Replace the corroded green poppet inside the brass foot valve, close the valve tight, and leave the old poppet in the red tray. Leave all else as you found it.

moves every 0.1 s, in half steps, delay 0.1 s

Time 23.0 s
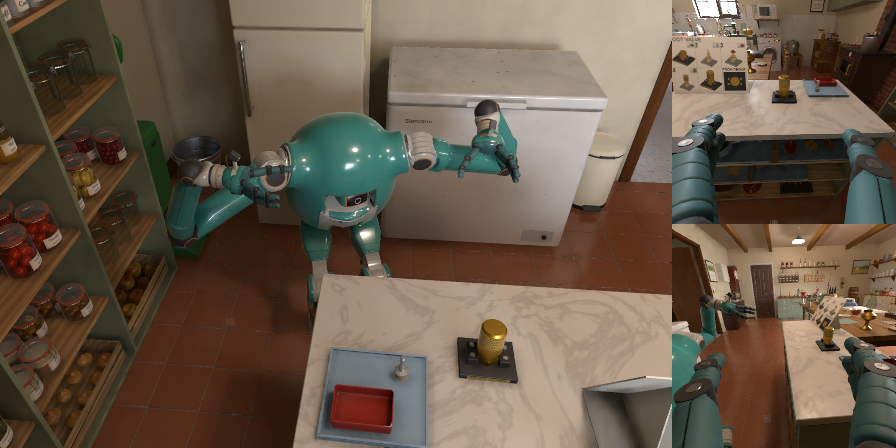C539 R462690529599507485485499401126t500425646i512574647m488574647e381754559 L602703558486532406401504516126t500575645i512426647m488426647e640747641

hold
R500496500 L500496500
R499490502e504492495 L500490500e501492496
R499480502e507486495 L499480502e501486493
R502470501e508476496 L499470502e501476493
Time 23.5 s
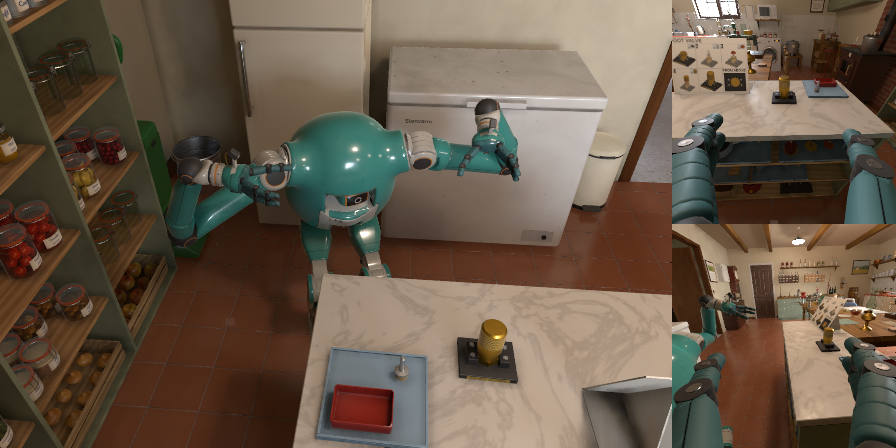C539 R462688529599507485485499401126t500425646i512574647m488574647e381752558 L602700558486532406401504516126t500575645i512426647m488426647e640745640

R502462501e507466498 L502462501e499466494
R499454502e505458497 L502454501e501458496
R500448500e504452495 L500448500498500499500e502452494
R500444500498500499500e502448494 L498444499e504448493
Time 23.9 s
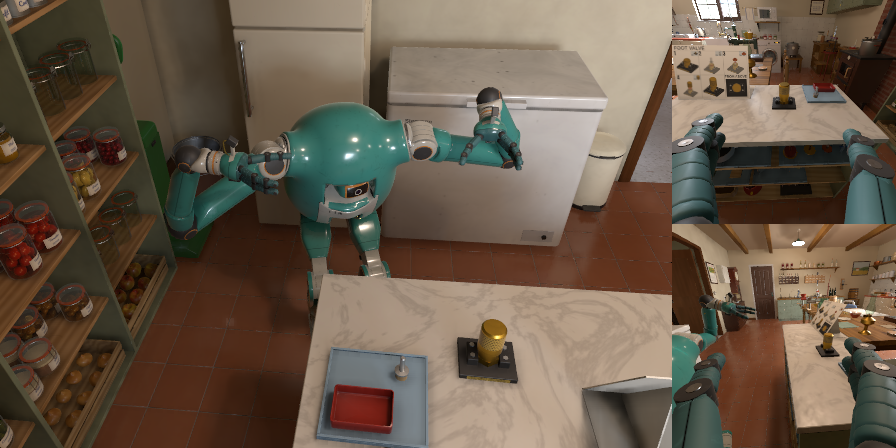C539 R462678529599507485485499401126t500425646i512574647m488574647e383742557 L602690558487531406401505516126t500575645i512426647m488426647e640735638

R500450500e503454497 L500452500e504452495
R500462500e503464500 L499462502e501462498
R500464500e504464498 L500462500e500464497
R499462502e503462500 L500460500e500462497
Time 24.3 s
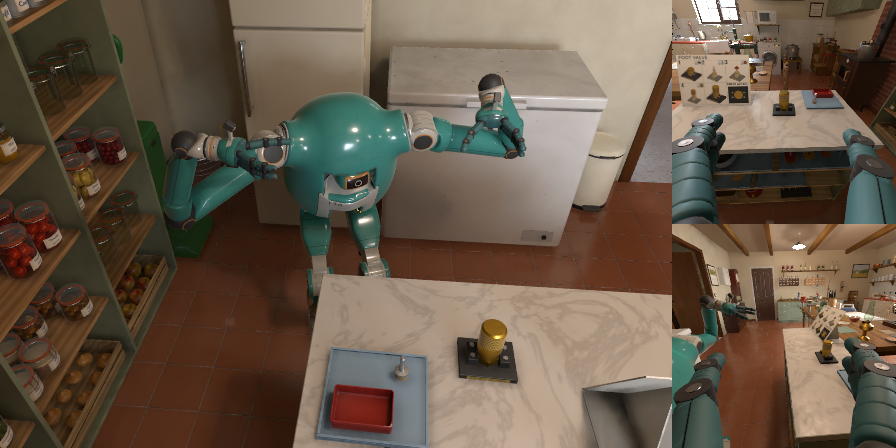C539 R462668529599506485485498401126t500425646i512574647m488574647e383733557 L602680559486531406401505516126t500575645i512426647m488426647e641725637

R499462502e503462500 L500462500e500464500
R500464500e503464500 L500464500e499466502
R500460500e503460500 L500460500e500462500
R500458500e503460500 L499460502e500462500
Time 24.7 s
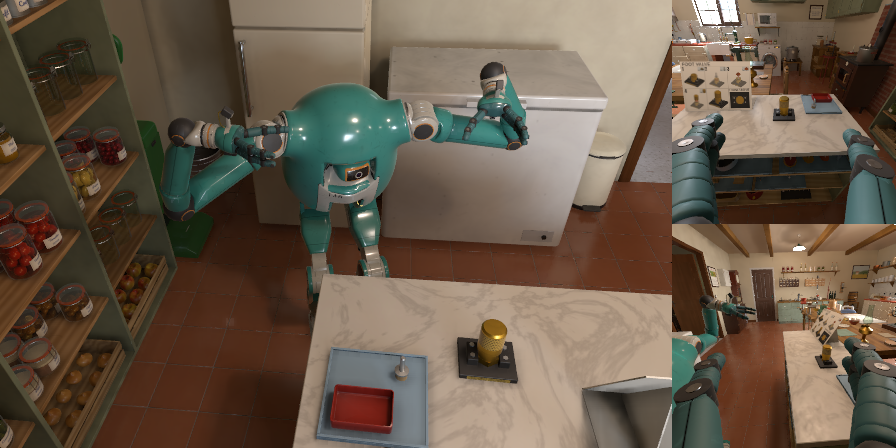C539 R462659529599506485486498401126t500425646i512574647m488574647e384725557 L602671558487531406401505516126t500575645i512426647m488426647e641717637

R500460500e503462503 L499462502e499464502
R499460502499500502500e503460503 L502460501e497462503
R499458502e505458504 L502456501e497460503
R499454502e505456504 L499454502499500502500e497456503
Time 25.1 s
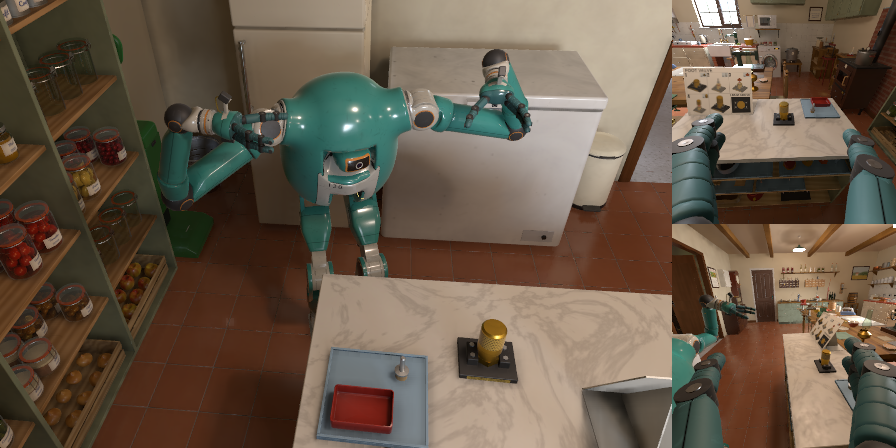C539 R462649530599506485486497401126t500425646i512574647m488574647e385715557 L602662559486531406401505516126t500575645i512426647m488426647e641708638

R500456500e505456507 L499454502e496458505
R500454500498500499500e505456507 L500454503e498456506
R499458502e505460509 L500458500498500499500e496458507
R499460502e505460509 L500462500e495460509
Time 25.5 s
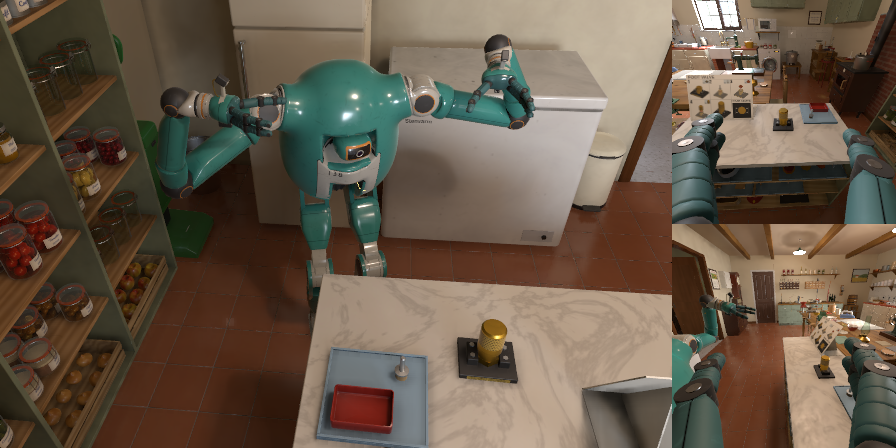C539 R462639530599506486486497401126t500425646i512574647m488574647e386706558 L602652559486530406401505516126t500575645i512426647m488426647e640698639

R500462500e507460511 L499462502e495460509
R501464498e507460514 L500464500e494460511
R501470498502502501500e507464519 L501472498502500501500e493464515
R501480496e508472522 L503482497e490470518
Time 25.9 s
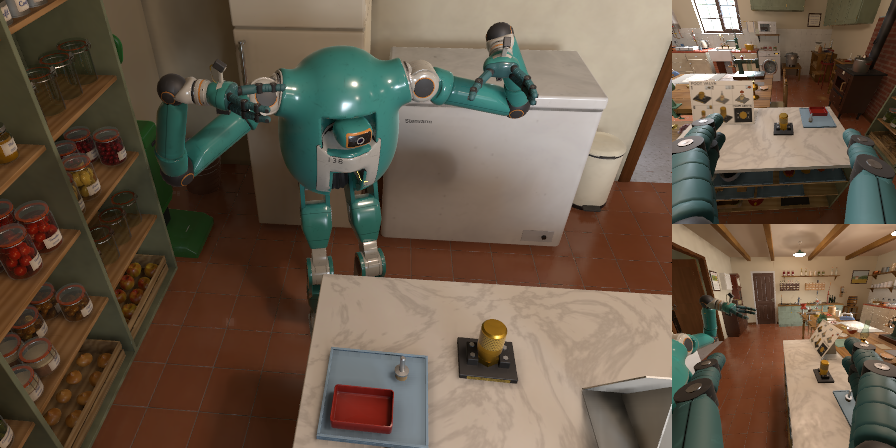C539 R462631530599506485485497401126t500425646i512574647m488574647e388697561 L602644559486530406401504516126t500575645i512426647m488426647e639690642

R501494493503500500500e506484518 L501492496503500500500e494482511
R501504493504500501500e502496507 L499502494
L501504496
R500498500 L500498500500500500500
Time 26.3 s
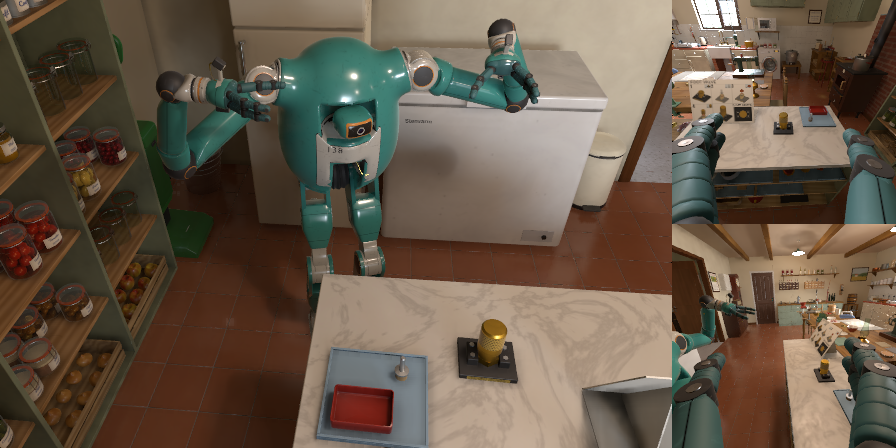C539 R462632528599507485485500401126t500425646i512574647m488574647e389696564 L602644558486532406401504516126t500575645i512426647m488426647e638688643

hold
hold
hold
B501501495
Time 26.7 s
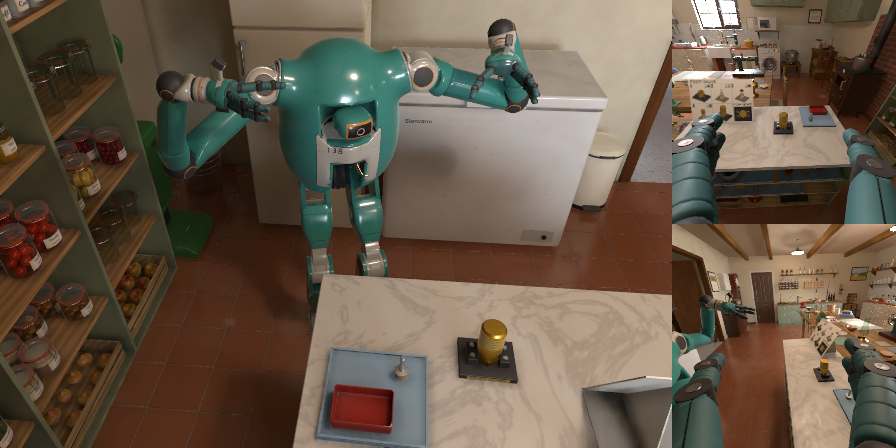C539 R462631528599507485485499401126t500425646i512574647m488574647e388696563 L602644558486532406401504516126t500575645i512426647m488426647e638688643

B501502487
B502503477
B504504468
B505506459
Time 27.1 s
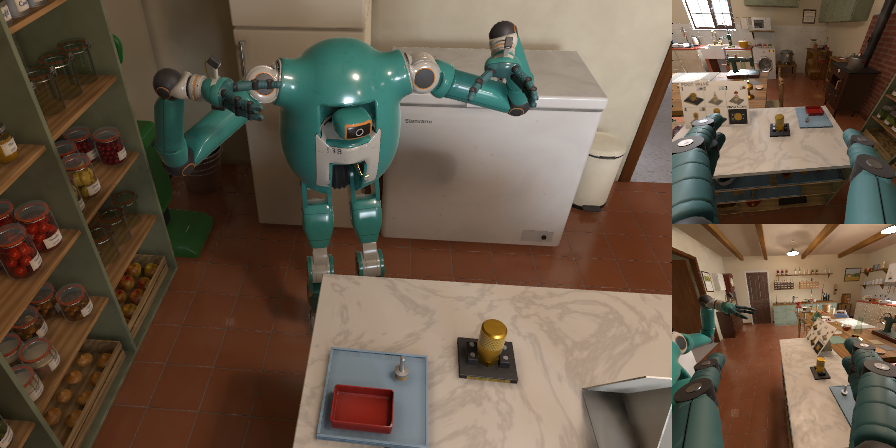C539 R456631531597507479479499402126t500425646i512574647m488574647e385695570 L598643551480532407403504522126t500575645i512426647m488426647e640688633

B505507451
B506507444
B507508438
B508509432
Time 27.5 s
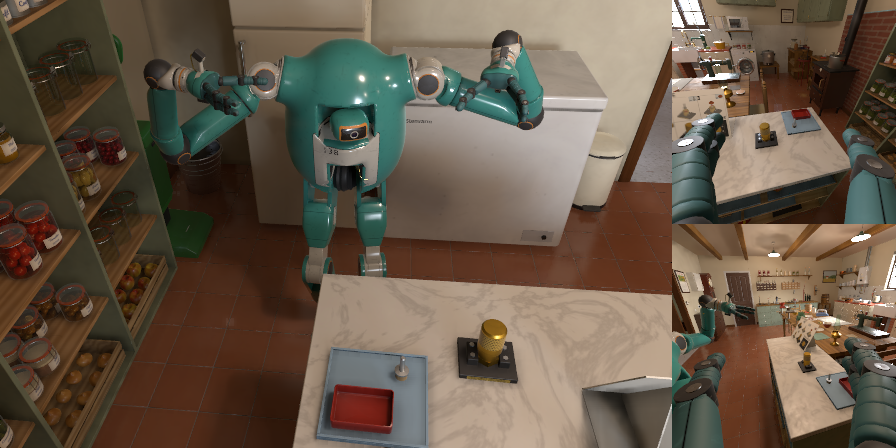C539 R443631537592507462462499407126t500425646i512574647m488574647e380695588 L586643533465532412408504539126t500575645i512426647m488426647e641688607

B508510427
B509510424
B509510422
B509510421
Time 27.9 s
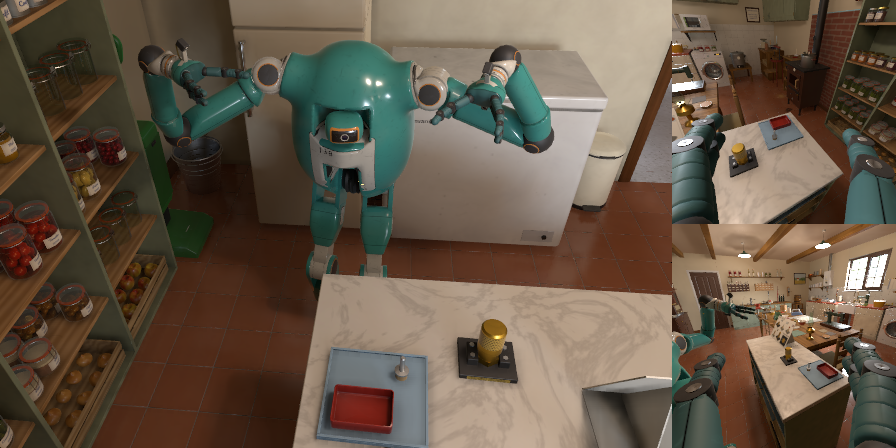C539 R427631550581507442442499419126t500425646i512574647m488574647e378695614 L565643513445532423419504559126t500575645i512426647m488426647e636688572

B509510421
B509510422
B509510425
B508510428
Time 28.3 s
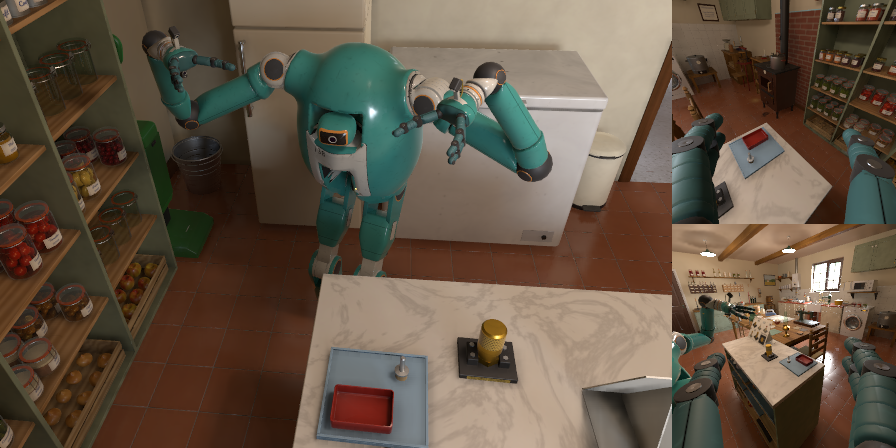C539 R414631566565507424424499435126t500425646i512574647m488574647e381695641 L539643497428532438436504576126t500575645i512426647m488426647e622688538

B508509432
B507508438
B506507444
B505507451
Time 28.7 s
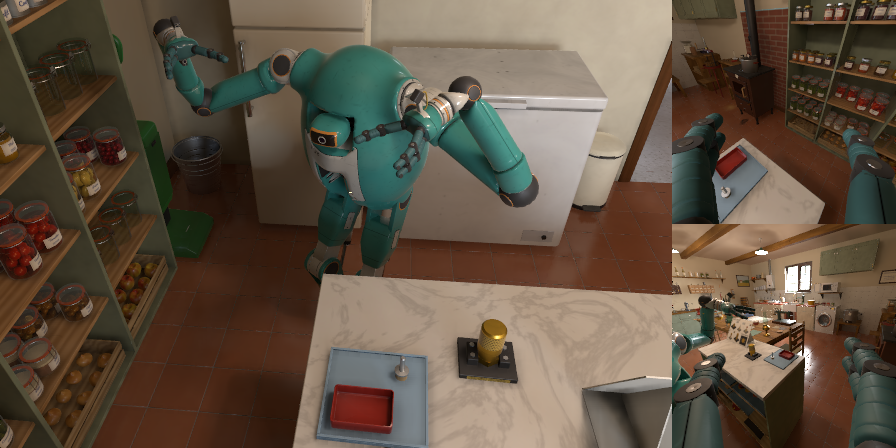C539 R407631582549507413413499451126t500425646i512574647m488574647e389695661 L516643490418532453452504588126t500575645i512426647m488426647e605688514

B504506460
B504504469
B503503478
B501502487
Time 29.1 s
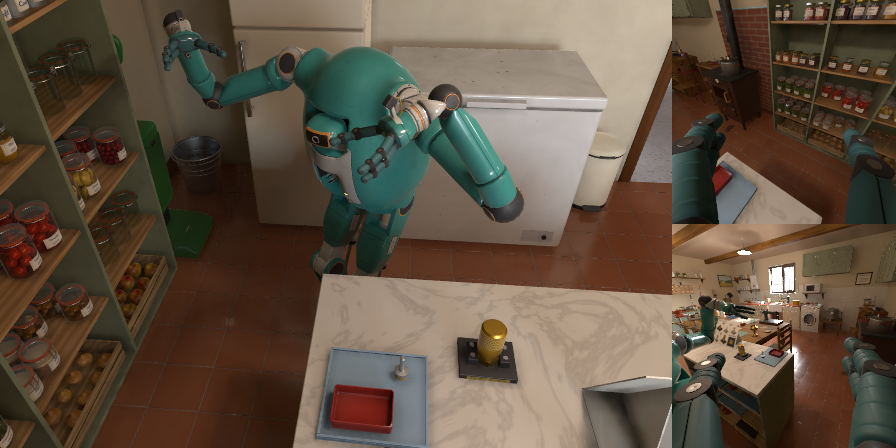C539 R404631590540507409408499460126t500425646i512574647m488574647e395695671 L504643487413532462461504592126t500575645i512426647m488426647e595688502

hold
hold
hold
hold
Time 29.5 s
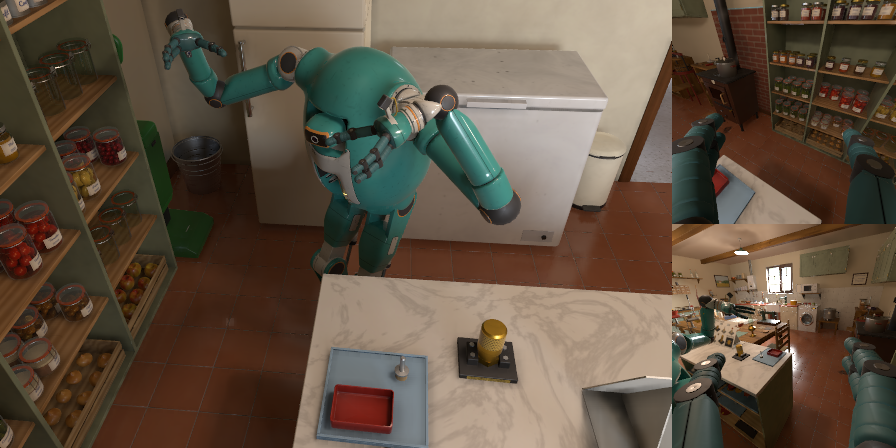C539 R404631591539507408408499461126t500425646i512574647m488574647e395695672 L503643488413532462462504592126t500575645i512426647m488426647e594688501

hold
hold
L512504495499500494500t500498500i500502500m500502500
L526510488499500486500t500490500i500510500m500510500
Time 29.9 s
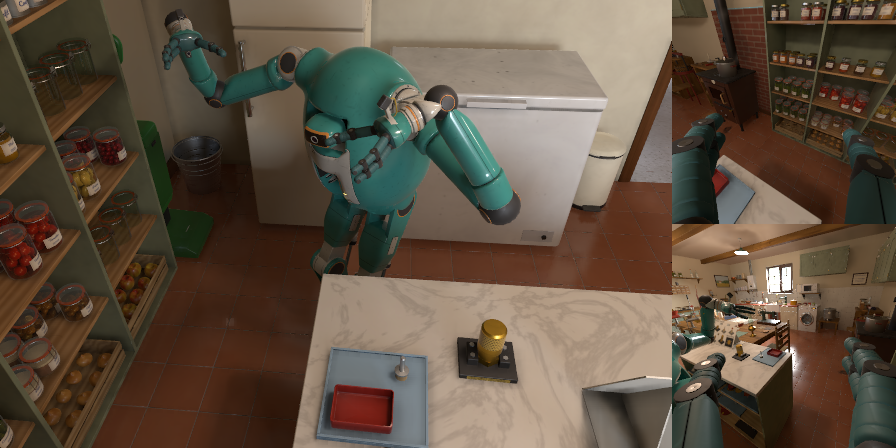C539 R404631591539507408408499461126t500425646i512574647m488574647e395695672 L504644487413533462462505592126t500575646i512426647m488426647e594688502

L542514480499500476500t500488500i500512500m500512500
L556520473500500469500t500489500i500511500m500511500
L573526465499500460500t500492500i500511500m500511500
L587532458498500452500t500494500i500511500m500511500
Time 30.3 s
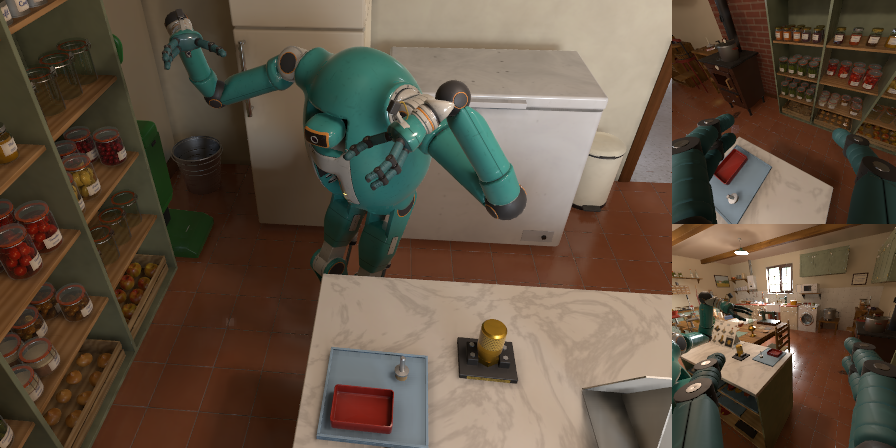C539 R404631591539507408408499461126t500425646i512574647m488574647e395695672 L516649481423552462464515592103t500561646i512441647m488441647e599684503

L595536454501500446500t500495500i500511500m500511500e548444527
L599538452502502444500t500494500i500509500m500509500e565426544
L601536454500502443500t500493500i500504500m500504500e564420548
L599538452502504444500t500492500i500504500m500504500e551420548
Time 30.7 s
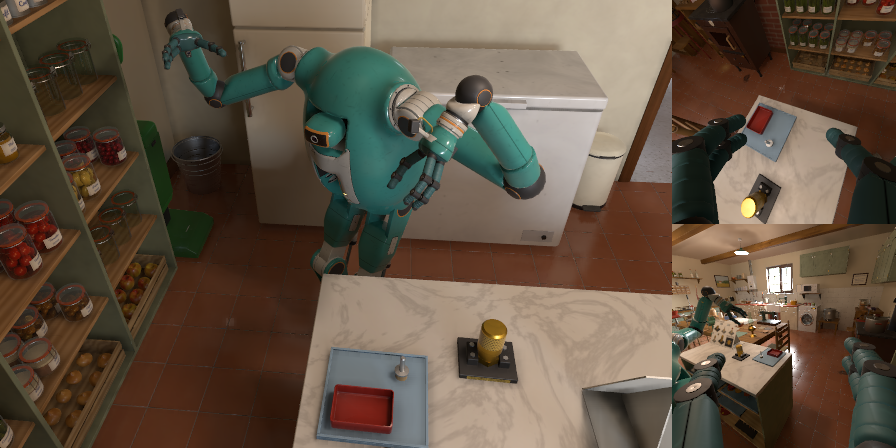C539 R404631591539507408408499460126t500425646i512574647m488574647e396695672 L539658470450578463475528593085t500554646i512452647m488452647e611670511

L596542453503506446500t500501500e540424543
L594548453504506449500t500489500i500512499m500512499e523444529
L592554454507508454500t500497500i500501500m500501500e516454524
L588564456510510459500t500495500i500502500m500502500e512464520
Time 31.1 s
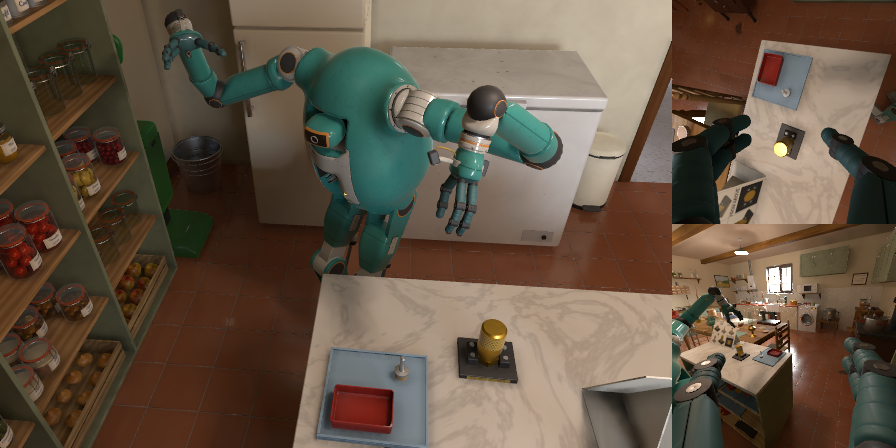C539 R404631591539507408408499461126t500425646i512574647m488574647e395695672 L560669459481593468492531595070t500546646i512459646m488459646e618657519

L581574458512510466500t500501499i500495500m500495500
L576582462516512472500
L569588467517514480500
L562596469519514487500
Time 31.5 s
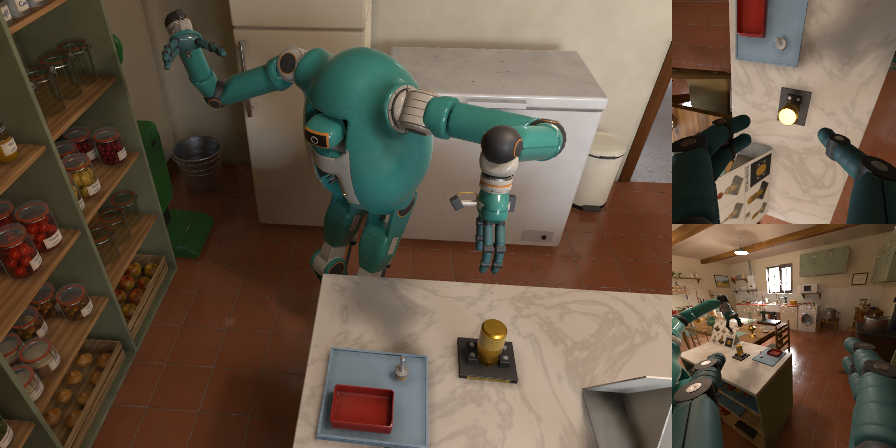C539 R404631591539507408408499461126t500425646i512574647m488574647e395695672 L577687450500598480507520598075t500547645i512455647m488455647e618654520

L556598473519514493500
L546596479520514498500
L537582481517512501500
L528564485513510503500
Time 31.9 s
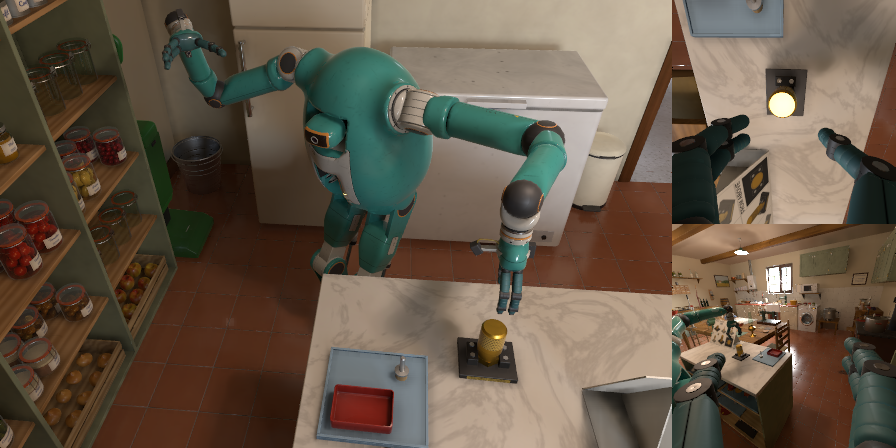C539 R404631591539507408408499461126t500425646i512574647m488574647e395695672 L588708445501600495518505598075t500547645i512454646m488454646e616655517

L519546490509506502500
L511530493504504501500
L505514497502502501500
hold
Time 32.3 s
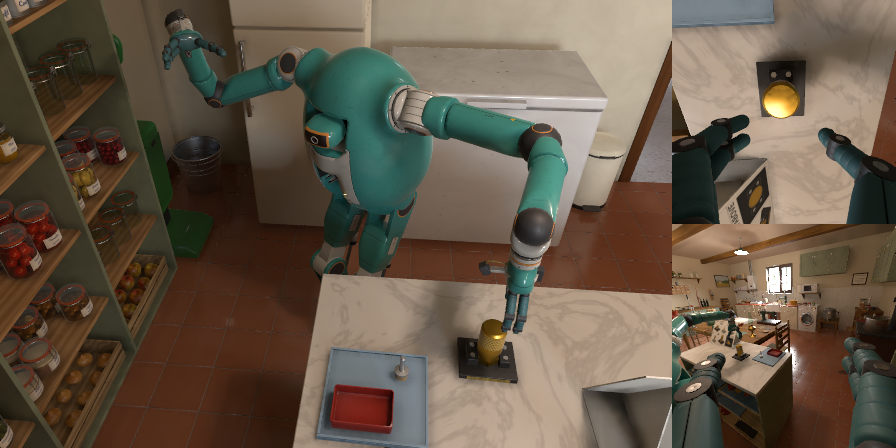C539 R404631591539507408408499461126t500425646i512574647m488574647e395695672 L591715444500600500521500598075t500547645i512454646m488454646e614655515

hold
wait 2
L489510501t500497500i500502500m500502500
L476524501500498500500t500487500i500509500m500509500
L466540500500496500500t500495500i500504500m500504500
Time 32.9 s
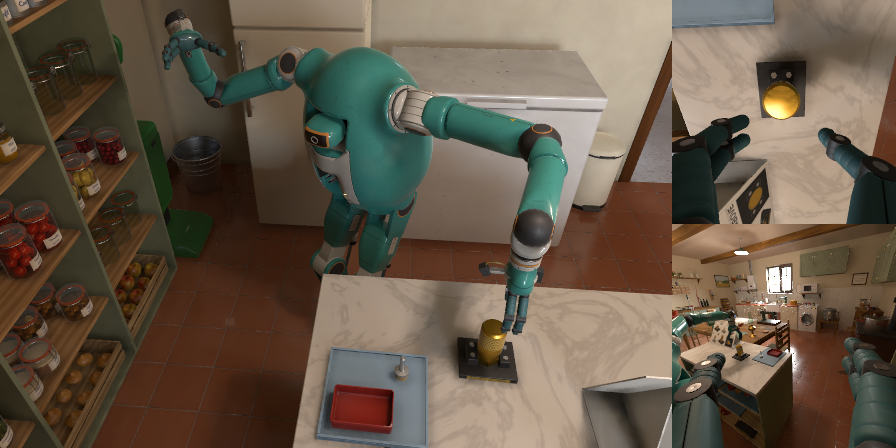C539 R404631591539507408408499461126t500425646i512574647m488574647e395695672 L589717444500600500521500598073t500545645i512455646m488455646e614655514

L462552499t500486498i500512499m500512499
L474558500500498500500t500504500i500498500m500498500
L492558501
L500546500
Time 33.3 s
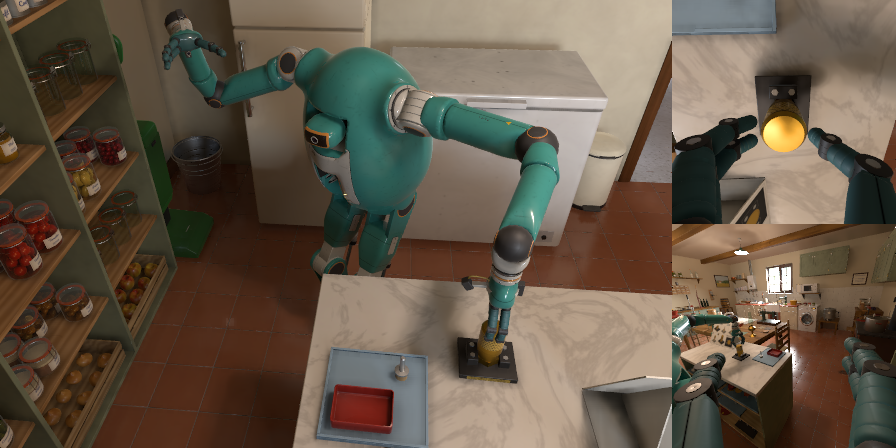C539 R404631591539507408408499461126t500425646i512574647m488574647e395695672 L583728444500600500519500598058t500537645i512462646m488462646e611656512

L500530500
Li500499500m500499500
hold
L502500501
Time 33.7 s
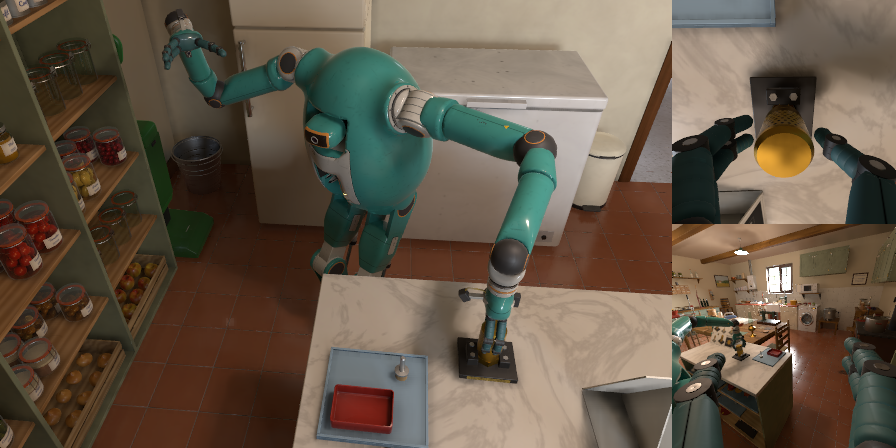C539 R404631591539507408408499461126t500425646i512574647m488574647e395695672 L583734444500600500519500598067t500542645i512458646m488458646e611657511

L502502501
hold
hold
Lt500492500i500508500m500508500
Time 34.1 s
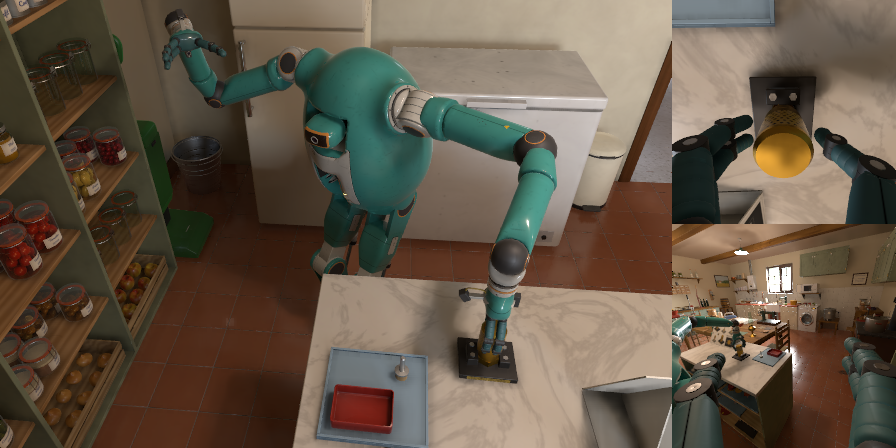C539 R404631591539507408408499461126t500425646i512574647m488574647e395695672 L583734444500600500519500598067t500543645i512458646m488458646e611657511

Lt500488500i500512500m500512500
Lt500488500i500512500m500512500
Lt500497500i500503500m500503500
Lt500488497i500508498m500510498
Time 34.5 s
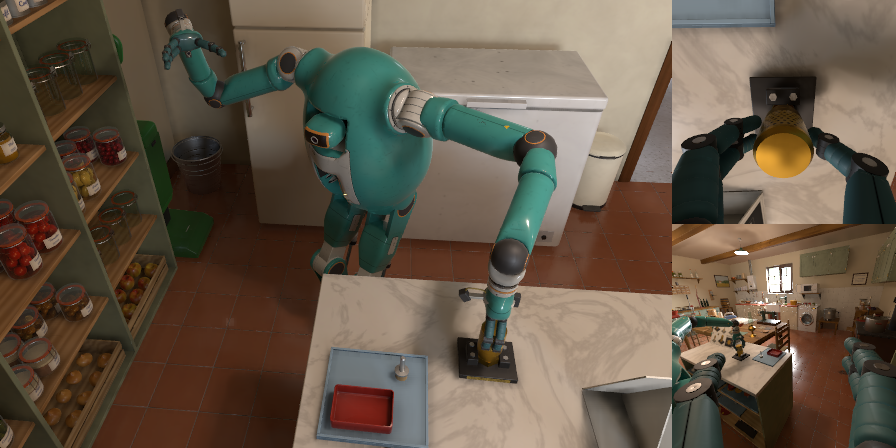C539 R404631591539507408408499461126t500425646i512574647m488574647e395695672 L583734444500600500519500598049t500534646i512469647m488466647e611657511

Lt500475492i500517496m500520495
Lt500467487i500523493m500527492
Li500520494
Lt500466486i500522493m500530491
hold
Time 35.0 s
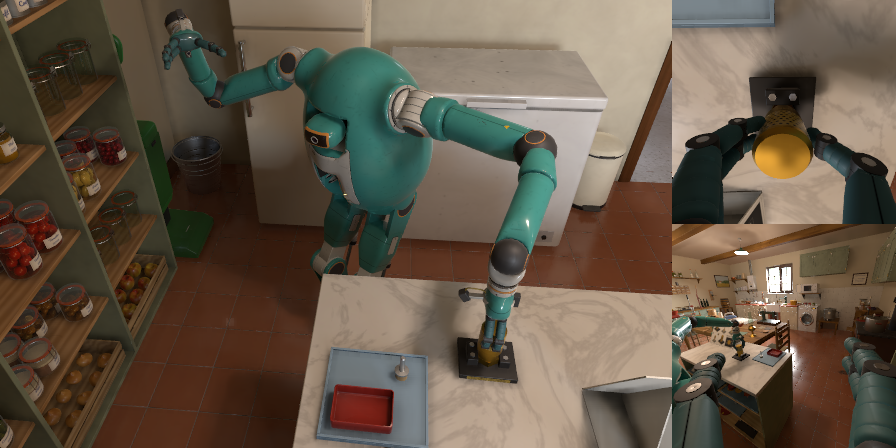C539 R404631591539507408408499461126t500425646i512574647m488574647e395695672 L583734444500600500519500598044t500531645i512473646m488467646e611657511

hold
L500498497500482500500i500522493
L501498496500458500500
L501498496501436498500
L502498494501418498500
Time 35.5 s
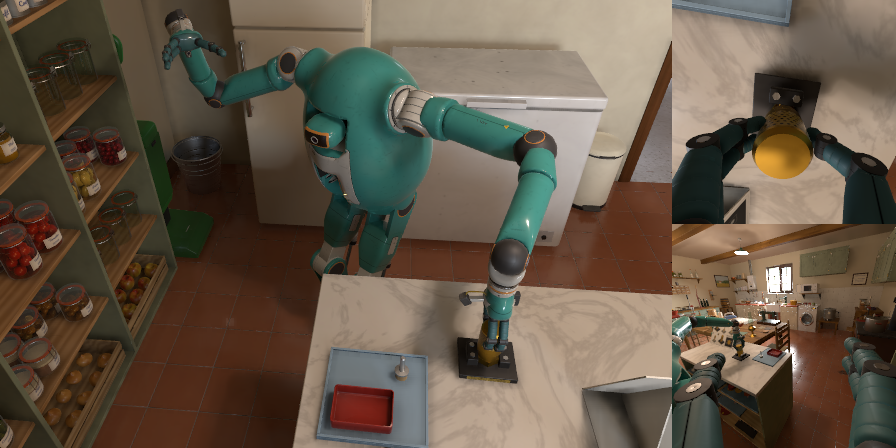C539 R404631591539507408408499461126t500425646i512574647m488574647e395695672 L583734444500600500491500600044t500531645i512473646m488467646e610656511

L502498494498400499500
L504498495498390499500
L505498497500384500500
L507498498500384500500
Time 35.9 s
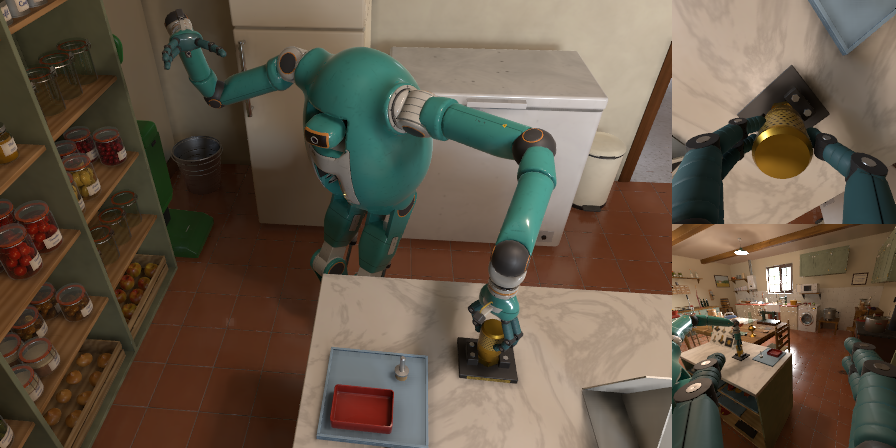C539 R404631591539507408408499461126t500425646i512574647m488574647e395695672 L583734442500600500421500562044t500531645i512473646m488467646e609654510

L507498501501384498500t500467487
L506498502501384498500
L507498504500384500500e496480499
L506498505498384499500e497482500
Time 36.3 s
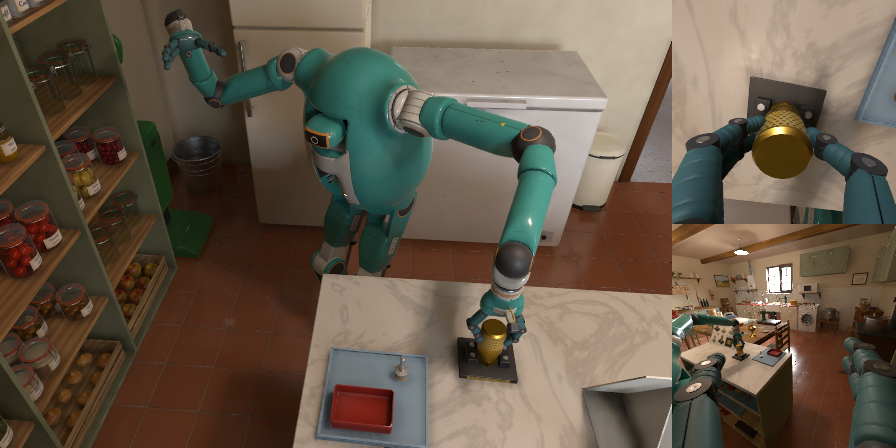C539 R404631591539507408408499461126t500425646i512574647m488574647e395695672 L585734442499600500402499478044t500531645i512473646m488467646e608651509

L504498508500384497500
L504498508501384498500
L501498508502384501500
L500498510500384500500
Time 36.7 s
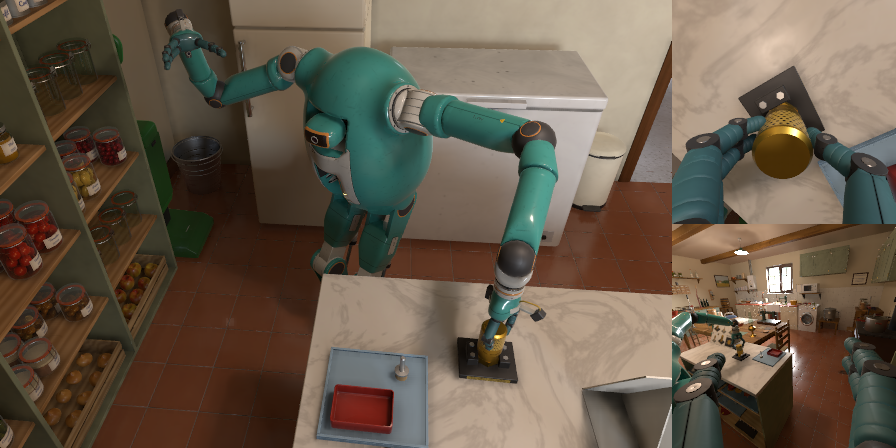C539 R404631591539507408408499461126t500425646i512574647m488574647e395695672 L586734443500600500455500411044t500531645i512473646m488467646e608649510

L497498510500384500500
L495498509500384500500
L494496508500384500500
L492496506500386500500
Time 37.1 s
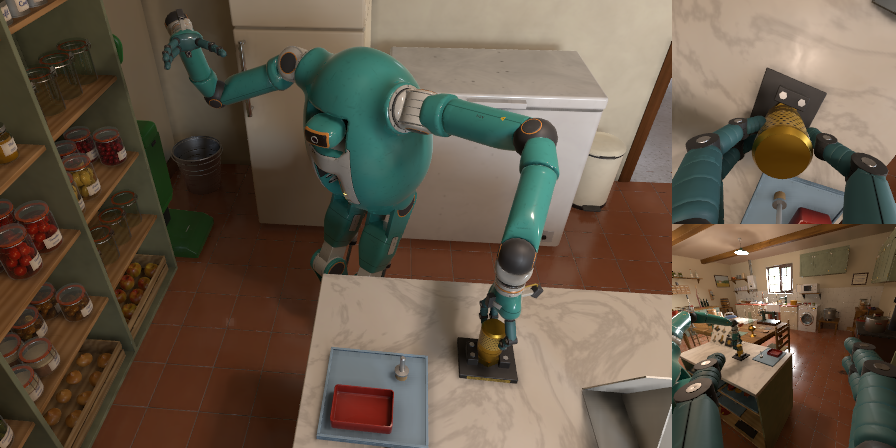C539 R404631591539507408408499461126t500425646i512574647m488574647e395695672 L586734444500600500541500409044t500531645i512473646m488467646e609648511

L491498505500386500500
L489498504500384500500
L489496501500384500500e505508504
L490496500500384500500e504512501
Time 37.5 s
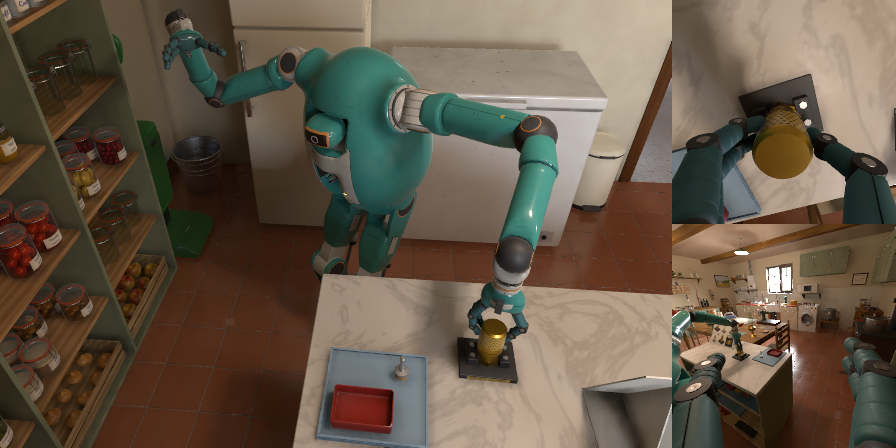C539 R404631591539507408408499461126t500425646i512574647m488574647e395695672 L585734446500600500597500474044t500531645i512473646m488467646e609648511

L490498497498384499500e495498496
L490498497498388499500e493488496
L491496495498404499500
L494498495500424500500
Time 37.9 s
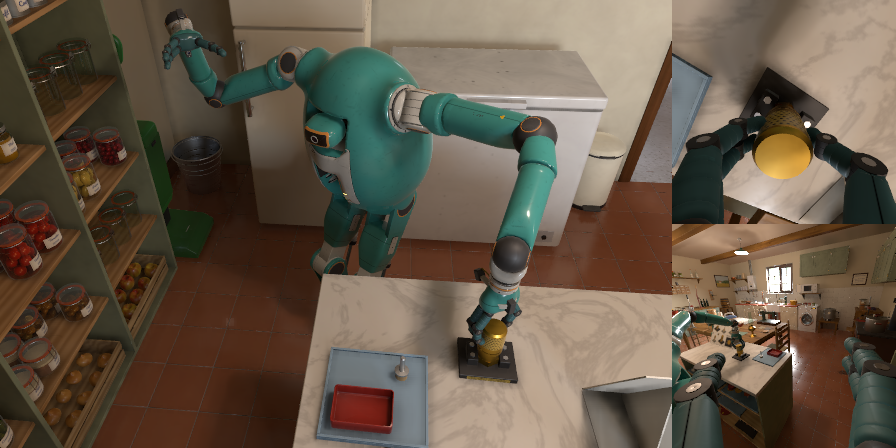C539 R404631591539507408408499461126t500425646i512574647m488574647e395695672 L584734445500600500585500553044t500531645i512473646m488467646e608647510

L497498495500446500500
L497498495498466499500
L498498496498484499500
L498498496500496500500
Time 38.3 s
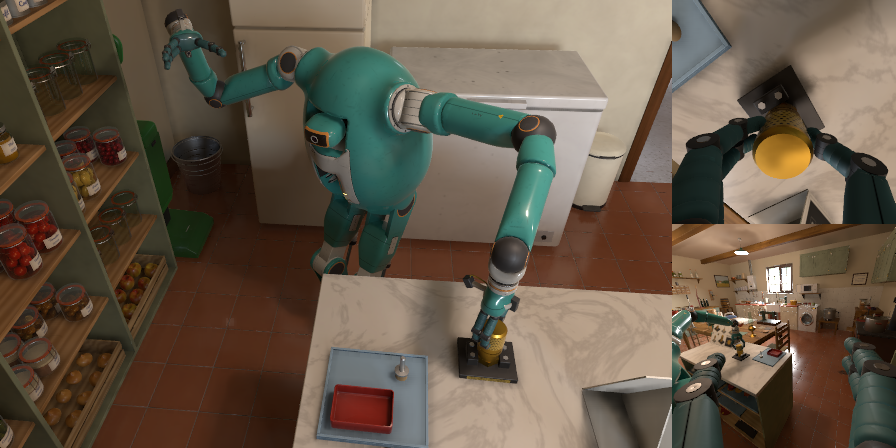C539 R404631591539507408408499461126t500425646i512574647m488574647e395695672 L583734445500600500566500575044t500531645i512473646m488467646e607647510

hold
hold
L500500500500500500500
hold
hold
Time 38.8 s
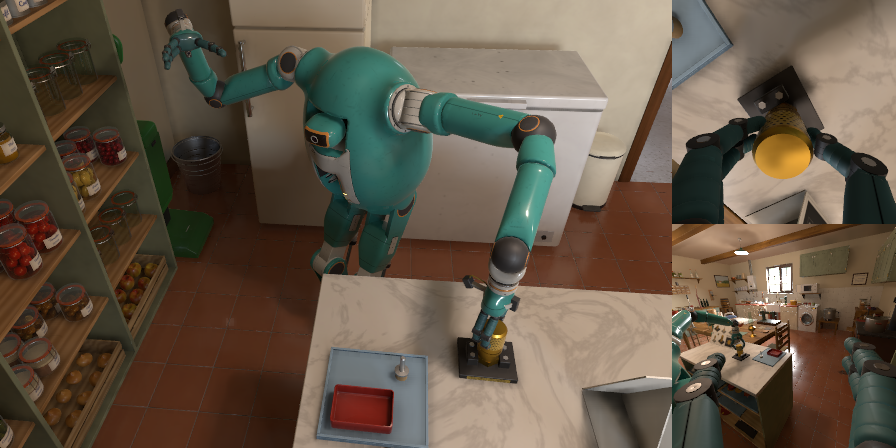C539 R404631591539507408408499461126t500425646i512574647m488574647e395695672 L583734445500600500565500576044t500531645i512473646m488467646e608647510

hold
L500498497500502500500t500472490i500518495m500526493
L500498497500506500500t500488497i500508498m500511498
L500498497500520500500t500501500i500499500m500499500
L500498497500538500500t500502500i500498500m500498500
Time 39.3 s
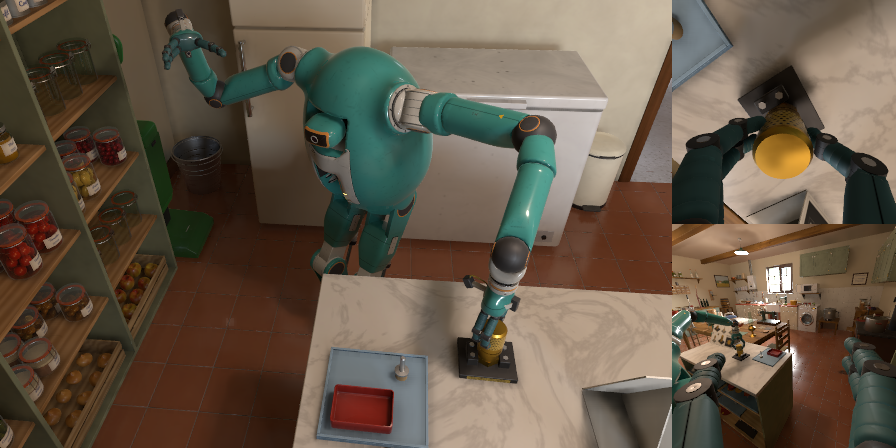C539 R404631591539507408408499461126t500425646i512574647m488574647e395695672 L583734445500600500568500573045t500532645i512473646m488467646e608647510

L500498497500560500500t500502500i500497500m500497500
L501498498500578500500t500502500i500496500m500496500
L500500497500592500500t500503500i500492500
L500500497500604500500m500498500
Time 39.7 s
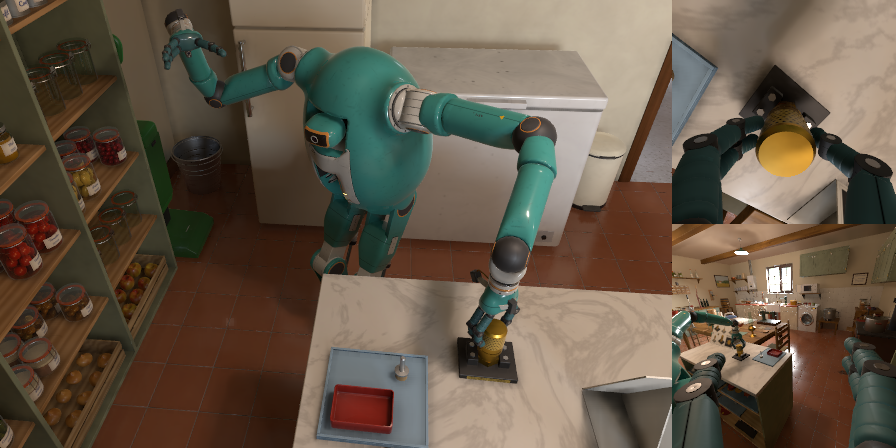C539 R404631591539507408408499461126t500425646i512574647m488574647e395695672 L584733445500600500594500533054t500537645i512469646m488464646e608648510

L501500498502608501500t500501500i500495501
L501500498502608501500
L501500498500608500500e502504501
L501500498500608500500
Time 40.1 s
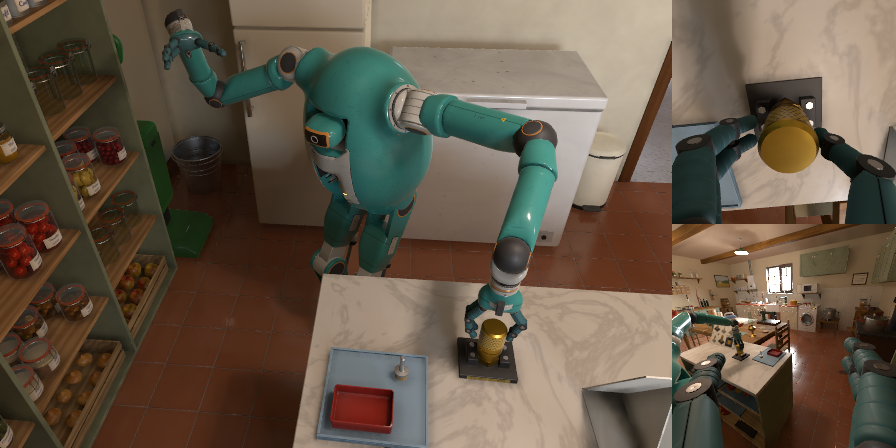C539 R404631591539507408408499461126t500425646i512574647m488574647e395695672 L584733444500600500588500453060t500540645i512463647m488462646e609650511

L500500500500608500500
L501500498500608500500
L501500498502608501500
L503500500502608501500
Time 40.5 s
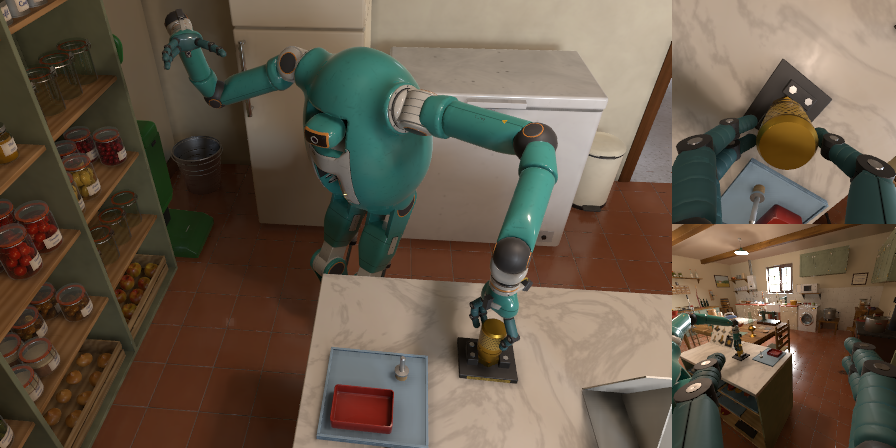C539 R404631591539507408408499461126t500425646i512574647m488574647e395695672 L584733444500600500525500403060t500539645i512463647m488462646e610653511

L503500500500608500500
L500500500500608500500
L500500500500608500500
L500500500502608501500
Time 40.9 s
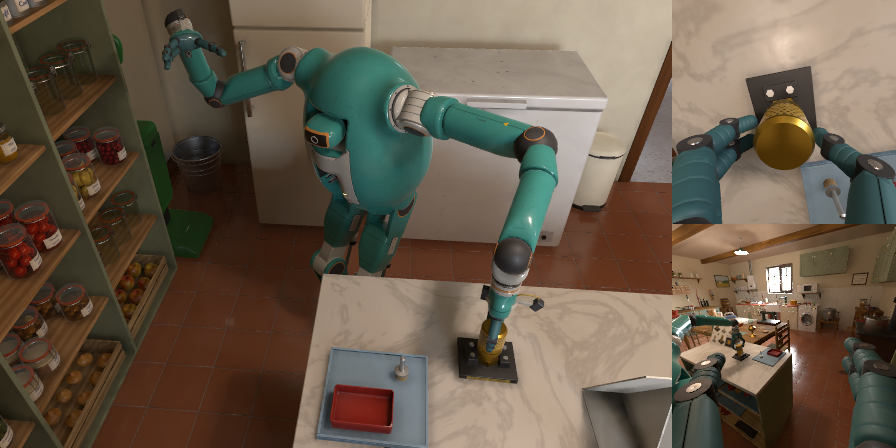C539 R404631591539507408408499461126t500425646i512574647m488574647e395695672 L584733444500600500446500416060t500539645i512463647m488462646e611655511

L500500500502608501500
L500500500500608500500
L500500500500608500500
L500500500502608501500
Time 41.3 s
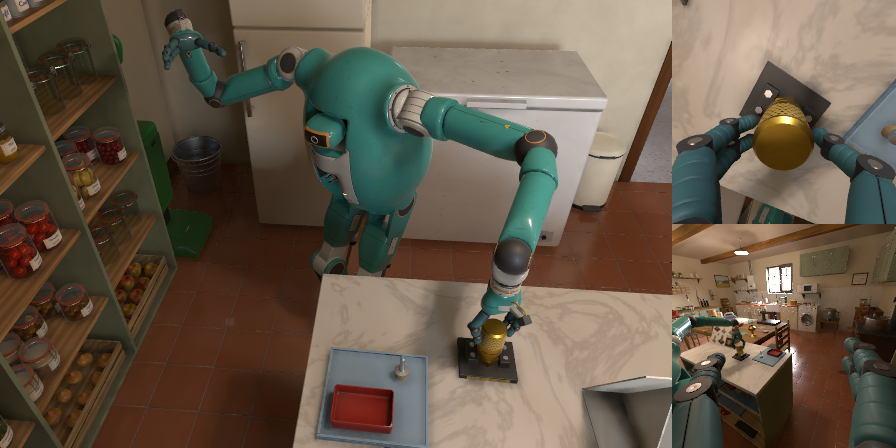C539 R404631591539507408408499461126t500425646i512574647m488574647e395695672 L584733444500600500402500483060t500539645i512463647m488462646e611657512

L500500500502608501500
L498500499500608503500
L500500500500608503500
L502500501500608500500
